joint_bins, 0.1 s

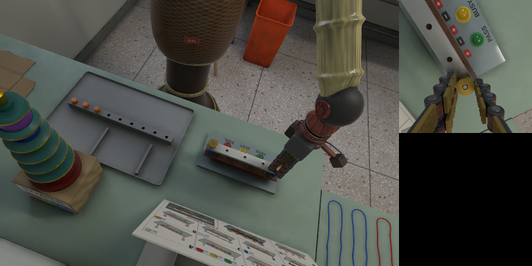R joints -24 47 26 62 0 45 157, 688 293 108, 0 0 -100, -73 69 0, 26. Torso joints 340. Base. Camera 1016 -1 743, -53 8 -84, -6 99 13

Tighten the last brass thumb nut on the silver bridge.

128 128 128 128 128 128 139 27 128 128 128 128
